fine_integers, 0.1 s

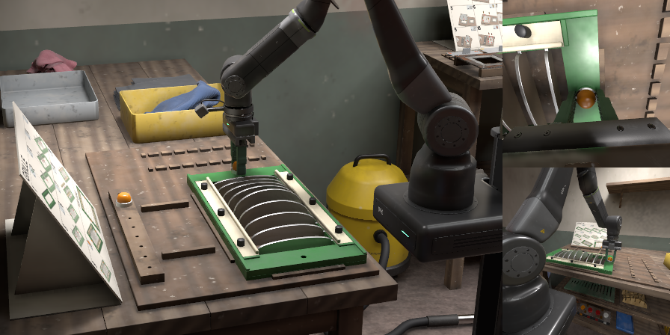R 475 -219 911, 0 0 -100, 1 -100 0, 34. Base. Camera 968 1551 1625, -26 -89 -36, -96 28 0
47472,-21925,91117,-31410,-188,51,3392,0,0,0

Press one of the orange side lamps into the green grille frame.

47443,-21957,90265,-31417,-173,22,0,18,-15,3
